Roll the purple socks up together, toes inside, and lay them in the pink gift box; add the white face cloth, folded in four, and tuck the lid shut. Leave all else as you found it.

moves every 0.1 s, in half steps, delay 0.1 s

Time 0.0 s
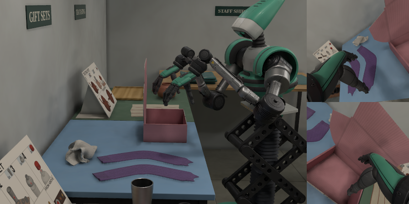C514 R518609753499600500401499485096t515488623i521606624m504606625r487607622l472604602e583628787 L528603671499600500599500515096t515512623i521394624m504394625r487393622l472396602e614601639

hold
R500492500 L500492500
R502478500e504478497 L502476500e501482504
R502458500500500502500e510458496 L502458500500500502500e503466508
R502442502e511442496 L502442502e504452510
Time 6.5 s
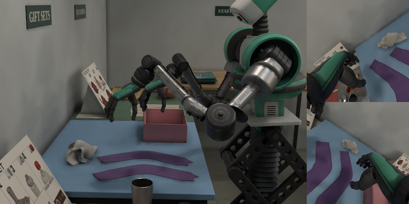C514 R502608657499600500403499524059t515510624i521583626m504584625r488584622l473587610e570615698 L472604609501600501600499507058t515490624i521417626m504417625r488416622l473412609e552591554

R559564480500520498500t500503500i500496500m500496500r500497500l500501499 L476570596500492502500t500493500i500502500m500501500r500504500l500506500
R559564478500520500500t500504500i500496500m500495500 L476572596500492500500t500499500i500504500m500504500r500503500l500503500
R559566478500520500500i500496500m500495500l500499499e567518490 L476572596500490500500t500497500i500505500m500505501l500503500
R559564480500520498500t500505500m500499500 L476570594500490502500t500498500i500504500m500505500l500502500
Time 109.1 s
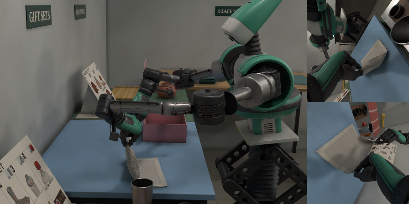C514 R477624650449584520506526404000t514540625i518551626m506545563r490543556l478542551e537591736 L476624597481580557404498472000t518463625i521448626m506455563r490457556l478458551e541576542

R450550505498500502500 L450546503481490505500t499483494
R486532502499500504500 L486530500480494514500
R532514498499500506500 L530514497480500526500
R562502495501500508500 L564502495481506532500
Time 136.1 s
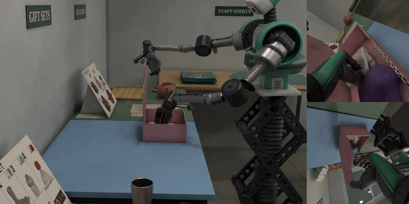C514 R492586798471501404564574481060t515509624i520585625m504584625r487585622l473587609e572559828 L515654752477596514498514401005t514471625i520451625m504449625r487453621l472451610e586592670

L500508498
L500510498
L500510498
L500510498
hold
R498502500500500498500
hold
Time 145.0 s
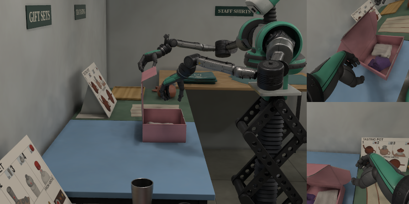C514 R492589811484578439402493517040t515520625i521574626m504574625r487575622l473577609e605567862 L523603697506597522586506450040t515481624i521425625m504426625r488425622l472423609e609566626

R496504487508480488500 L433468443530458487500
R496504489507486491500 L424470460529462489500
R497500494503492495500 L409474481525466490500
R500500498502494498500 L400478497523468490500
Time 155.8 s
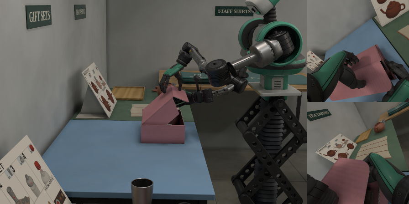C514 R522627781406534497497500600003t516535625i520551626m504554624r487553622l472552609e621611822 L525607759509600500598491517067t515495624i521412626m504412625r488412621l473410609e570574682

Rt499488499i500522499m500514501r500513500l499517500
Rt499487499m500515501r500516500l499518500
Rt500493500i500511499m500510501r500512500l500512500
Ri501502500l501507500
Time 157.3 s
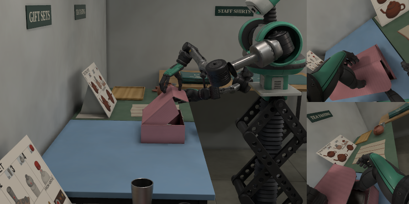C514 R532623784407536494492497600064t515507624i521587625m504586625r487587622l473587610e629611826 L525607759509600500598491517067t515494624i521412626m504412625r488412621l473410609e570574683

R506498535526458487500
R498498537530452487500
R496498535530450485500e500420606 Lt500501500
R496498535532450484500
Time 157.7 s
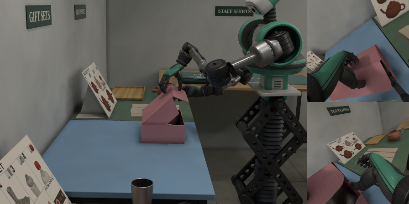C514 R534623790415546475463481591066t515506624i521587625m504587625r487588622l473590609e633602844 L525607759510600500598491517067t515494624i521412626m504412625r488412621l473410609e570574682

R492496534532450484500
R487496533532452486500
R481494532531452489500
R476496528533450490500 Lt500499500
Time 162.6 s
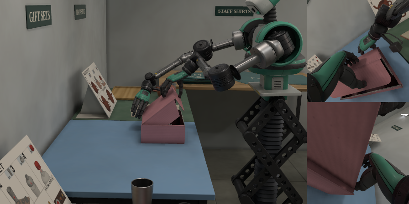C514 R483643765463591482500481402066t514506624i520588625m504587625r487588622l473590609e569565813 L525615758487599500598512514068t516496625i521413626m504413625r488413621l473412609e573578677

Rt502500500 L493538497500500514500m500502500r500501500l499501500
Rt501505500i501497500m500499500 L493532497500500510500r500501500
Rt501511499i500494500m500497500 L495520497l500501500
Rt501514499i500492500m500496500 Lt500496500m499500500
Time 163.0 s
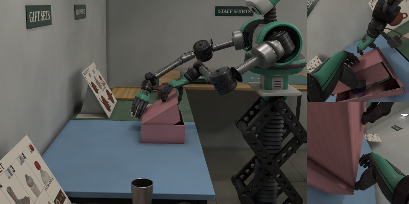C514 R483643765463591482500481402066t514506625i521587625m504587625r487588622l473590609e569565813 L524622758478598500597522514063t515493624i521416626m504415625r488417621l472416609e575581677

Rt501508499i500496500m500498500 Lt500497500i500499500
Rt501501500i500500501m500501500 Lt500498500m500499500
Rt501495500i500502500 Lt500499500i500498500
Rt501494501i500503500m500502500
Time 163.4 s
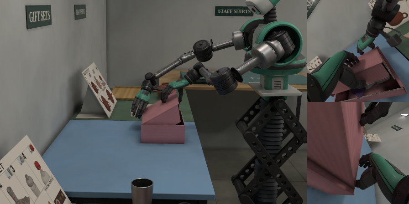C514 R483643764463591482500481402051t514517624i521582626m504584625r487588622l473590609e569565813 L524622758477597500596523514065t515495624i521415626m504414625r488417621l473416609e575581677

hold
Rt501496500 Lt500498500
Rt501496500i500502500m500501500 L498504498500500502500i500499500
L504514499501500508500
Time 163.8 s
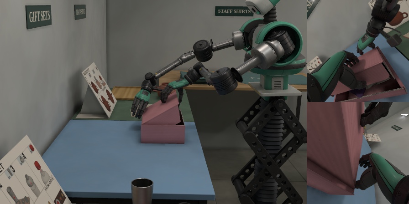C514 R483643764463591482500481402058t514512625i521585626m504586625r487588622l473590609e569565813 L524622758477597500596523514068t515497624i521414626m504414625r488417621l473416609e575581677

L512526498500500512500e506508497
Rt501498500 L516530499501500506500
R498500500 L514524498499500496500t500497501r500501500
Rt501496500i501503500m500502500r501502500l500501500 L512518498500500490500t500499500r500501500
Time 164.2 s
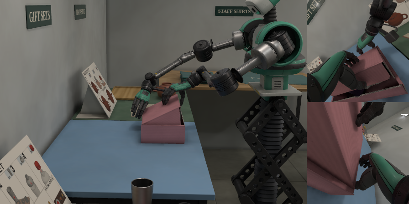C514 R483643764463591482500481402062t514509624i520586626m504586625r487588622l473590609e569565813 L525626758472596500595528513071t515498624i521413626m504412625r488415621l473416609e576582676

Rt501492500i501506500m500506500r501505500l499504499 L512514498500500490500t500499500m500502500r500501500
Rt501490500i500509500m500509500r500508500l499506498 L512510500500500490500t500499500i500499500m500501500r500501500l500498500
Rt501491500l500505498 L514510500500500490500t501500500i500498500m500501500r500499500l500497500
R498496500 L514510500500500490500t500501500i500498500m499500500r500499500
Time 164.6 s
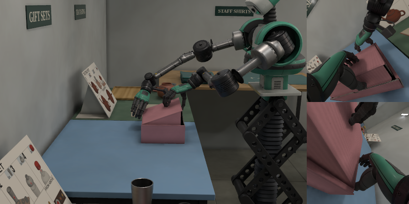C514 R483643764463591482500481402075t515502625i521592626m504592625r488593622l472594608e569565813 L528628758477597500597523513075t514500624i521412626m505409625r488414621l473416609e577583676

R496492503t500498500 L514512500500500490500t500504500i500495500m499497500r500495500l500494499
R495488507 L512514498500500488500t500503500i500493500m499495500r500491500l500490497
R496484511 L510518498500500488500i500493499r500491500
R496480515 L506522499500500488500t501499501m499498501r500495500
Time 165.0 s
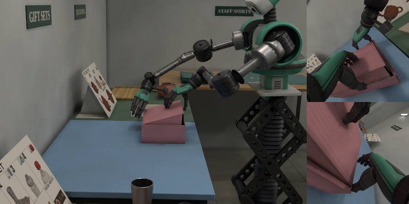C514 R482642765463591482500481402083t515497624i521595626m504596625r487596622l472596606e569564813 L530630758483599500598517512083t514503624i521406626m504404625r488409621l473408608e577584676

R495476519 L504524499500500490500i499499500
R496476525 L504524499501500492500i500501500m500501501
R499476527 L504524499i500502501
R499476531 L502524498
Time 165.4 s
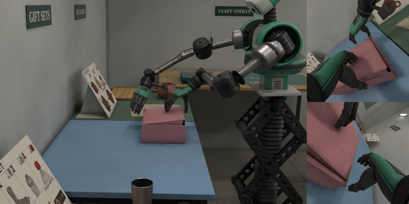C514 R481638769463591482500481402083t515497624i521595626m504596625r487596622l472596606e569561816 L532634758489599500599511512085t515502625i521402625m504402625r488404621l473404606e578585676

R501476530 L502524500499498496500i500501500m500502500
R500482522 Le498500502
L500508500m499503501
L500504498
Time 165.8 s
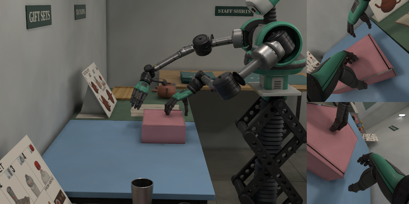C514 R481633774463591482500481402083t515497624i521595626m504596625r487596622l472596606e569557822 L532638758490600499599510512084t515502625i521404625m504401625r488404621l473404606e579586677

Lm500504500
Lm500504500
Lm500505500
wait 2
Re505512503
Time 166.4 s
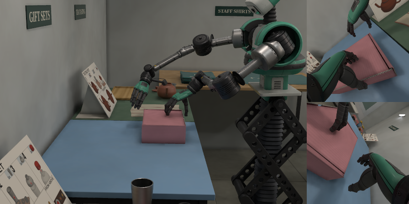C514 R481633774463591482500481402083t515497624i521595626m504596625r487596622l472596606e569557822 L532638758490600499599510512084t515502625i521404625m504403625r488404621l473404606e578586677

Re508522509
Re510526510 Lm499505500
Re510526508
R500498500e509526507
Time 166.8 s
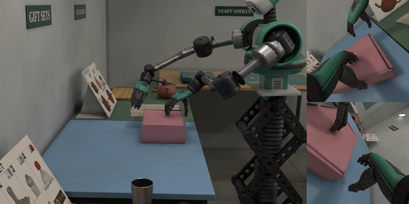C514 R481634774463591482500481402083t515497624i521595626m504596625r487596622l472597606e570561823 L532638758490600499599510512083t515502625i521404625m504404625r488404621l473404606e578586677

Re509528505 Lm500503501
Re509528503 Lm500502501
Re506528501
Re508528499
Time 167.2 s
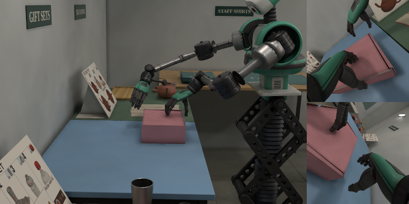C514 R481633774463591482500481402083t515497624i521595626m504596625r487596622l472597606e572566824 L532638758490600499599510512082t515502625i521404625m503406625r488404621l473404606e578586677

Re510530496 Lm501501500
Re509530492
R500500498e508526488
Re507526485
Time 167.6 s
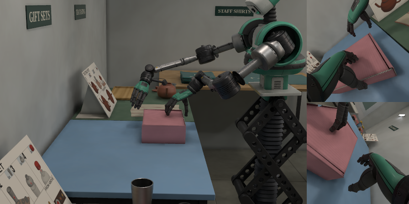C514 R481633774463591482500481402083t515497624i521595626m504596625r487596622l472597606e574572823 L532638758490600499599510512082t515502625i521404625m504405625r488404621l473404606e578586677

Re507526483
Re507526483 Lm500500501
Re507524481
Re506522479
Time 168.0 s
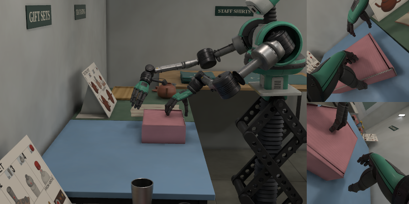C514 R481633774463591482500481402083t515497624i521595626m504596625r487596622l472597606e576577820 L532638758490600499599510513082t515502625i521404625m504405625r488404621l473404606e578586677

Re506522475
Re503520473 Lm501500500
Re503518471 Lm501499500
R500498500e503516471
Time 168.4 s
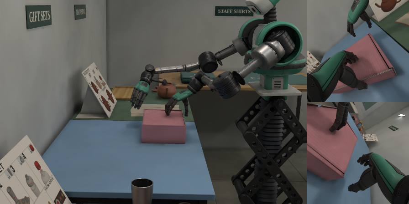C514 R481633774463591482500481402083t515497624i521595626m504596625r487596622l472597606e577581815 L532638758490600499599510513083t515502625i521404625m504405626r488404621l473404606e578586677

R501484506e505514483 L504486499t500503500i500496500m500495500r500496500l500498499
R502454522500502498500e509512507 L512456498m500494500
R514432536499510496500e524524530 L516430487
R537434538496524490500e551548546 L521428466m500499500l499498499
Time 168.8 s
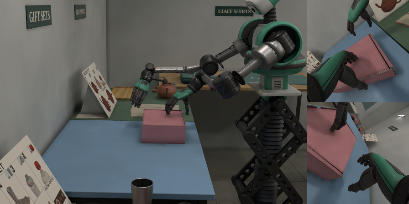C514 R481630776463591482500481402083t515497624i521595626m504596625r487596622l472597606e578584812 L533635758491600499599509513089t515505625i521401625m504401626r488401622l473402605e578585676

R560446532493538485500e571564549 L521440446m500501500
R574458528491546481500e581568545 L523450433
R578460527490550479500e584558538 L520452428
R580464527490552479500 L520454426
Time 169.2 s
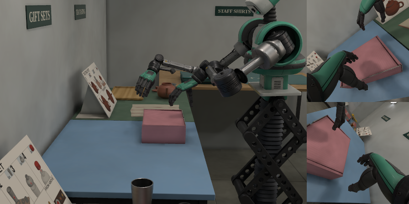C514 R492619784468594487475478405083t515497624i521595626m504596625r487596622l472597606e591595821 L537622749490600500599510512090t515505625i521400625m504400626r488400621l472400604e578581666

R580462527490552479500 L520454426
R580462527488552480500e568538506 L522454427
R578462527488552480500e560532496 L522454427
R578464527490552479500e556526494 L520454428
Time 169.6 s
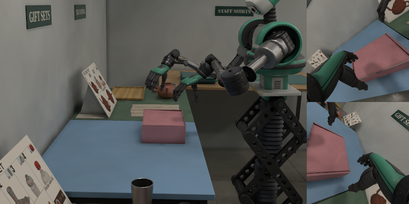C514 R508611790477597490441478422083t515497624i521595626m504596625r487596622l472597606e606604827 L542613734490600499599510512090t515505625i521400625m504400626r488400621l472400604e584576652

R563468524493542481500 L516462438
R537482512496524489500 L508478466
hold
hold
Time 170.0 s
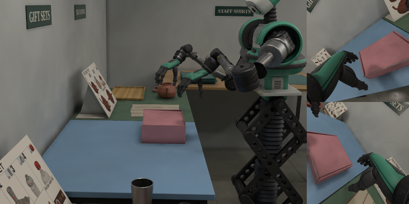C514 R521605795485598490419482444083t515497624i521595626m504596625r487596622l472597606e615608826 L545606722490600499599510512090t515505625i521400625m504400626r488400621l472400604e590570641

hold
hold
L502500500
hold
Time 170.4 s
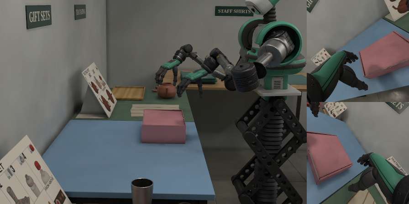C514 R520606795486599490419483444083t515497624i521595626m504596625r487596622l472597606e615608826 L545606722491600499599509512090t515505625i521400625m504400626r488400621l472400604e590570641

R502498498 L502500500502500500500
hold
hold
R500500500
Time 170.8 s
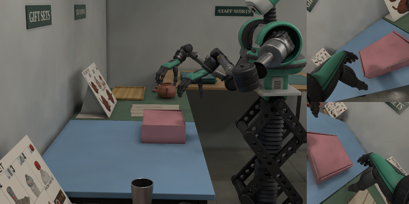C514 R521606794486599491419483444083t515497624i521595626m504596625r487596622l472597606e615608826 L545606722491600500599509512090t515505625i521400625m504400626r488400621l472400604e590570641

hold
hold
hold
hold
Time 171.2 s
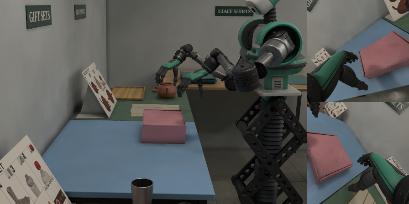C514 R521606794486599490419483444083t515497624i521595626m504596625r487596622l472597606e615608826 L545606722491600500599509512090t515505625i521400625m504400626r488400621l472400604e590570641

hold
hold
hold
hold
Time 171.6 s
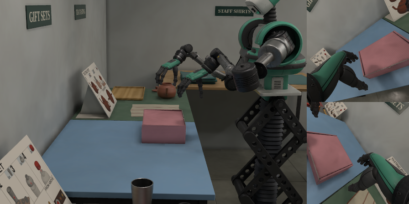C514 R520606794486599490419483444083t515497624i521595626m504596625r487596622l472597606e615608826 L545606722491600500599509512090t515505625i521400625m504400626r488400621l472400604e590570641

done
